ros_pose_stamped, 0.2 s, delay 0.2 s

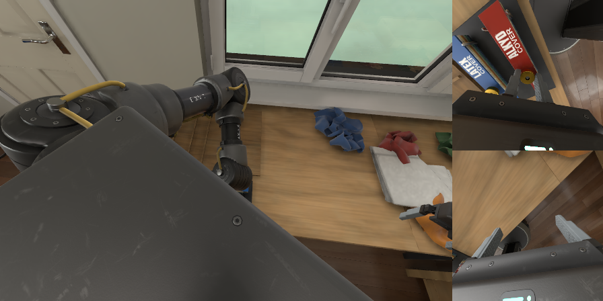R 517 -357 930, 0 0 -100, 0 -100 0, 110. L 200 178 798, 0 0 -100, -99 14 0, 29. Head 40 60. Camera 101 42 1495, 38 32 -87, 64 -77 0
right_pose: {position: {x: 0.5169, y: -0.3574, z: 0.9300}, orientation: {x: -1.000, y: 0.000, z: 0.001, w: 0.000}}
right_gripper: {position: 0.1100}
left_pose: {position: {x: 0.2004, y: 0.1778, z: 0.7979}, orientation: {x: 0.654, y: -0.757, z: 0.001, w: 0.001}}
left_gripper: {position: 0.0289}
head: {pan: 0.697, tilt: 1.049}

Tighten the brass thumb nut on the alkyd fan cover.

right_pose: {position: {x: 0.5169, y: -0.3572, z: 0.9299}, orientation: {x: -1.000, y: 0.001, z: 0.001, w: 0.000}}
left_pose: {position: {x: 0.2009, y: 0.1778, z: 0.7977}, orientation: {x: 0.228, y: -0.974, z: 0.001, w: 0.001}}
left_gripper: {position: 0.0189}
head: {pan: 0.695, tilt: 1.048}
